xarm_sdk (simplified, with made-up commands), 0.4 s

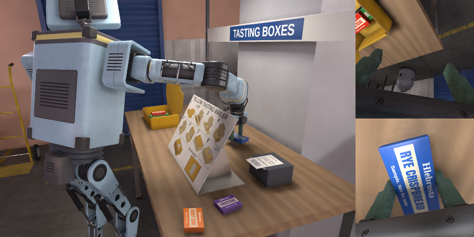R 379 -598 850, 1 -1 -100, 92 -40 1, 58. L 459 205 1073, 43 -1 -90, 0 100 -1, 95. Base. Camera -743 -861 1326, 84 44 -31, 46 -89 -4
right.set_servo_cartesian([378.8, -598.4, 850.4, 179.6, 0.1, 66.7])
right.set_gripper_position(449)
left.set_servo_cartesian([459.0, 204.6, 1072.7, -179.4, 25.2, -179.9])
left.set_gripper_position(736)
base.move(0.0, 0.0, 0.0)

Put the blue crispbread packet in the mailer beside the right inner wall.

right.set_servo_cartesian([384.4, -582.1, 865.9, 179.6, 0.1, 68.2])
right.set_gripper_position(374)
left.set_servo_cartesian([459.2, 204.5, 1072.7, -179.4, 25.2, -179.9])
base.move(0.1, -0.1, 0.0)
